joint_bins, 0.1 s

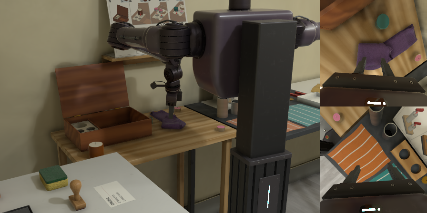R joints 110 88 -115 105 -77 8 -137, 410 -421 963, 9 19 -98, 90 -44 0, 81. L joints 90 22 -113 95 -60 -14 43, 498 52 867, 23 -5 -97, 85 -47 23, 43. Torso joints 766. Camera -1015 701 1426, 89 -35 -30, -37 -93 -1

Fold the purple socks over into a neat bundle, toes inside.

128 128 128 128 128 128 128 187 128 129 127 131 126 129 126 105 128
